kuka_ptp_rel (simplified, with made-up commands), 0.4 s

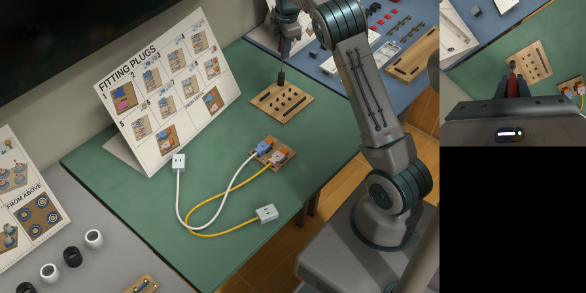R joints 12 37 -24 82 16 65 80, 574 -265 903, 0 0 -100, -88 48 0, 20. Torso joints 412. Base. Camera -127 784 1932, 44 -48 -76, -75 -66 -2

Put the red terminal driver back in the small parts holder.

PTP_REL {A1 0.32, A2 1.91, A3 0.62, A4 2.31, A5 0.96, A6 -4.11, A7 -0.87}
GRIP(14.4)
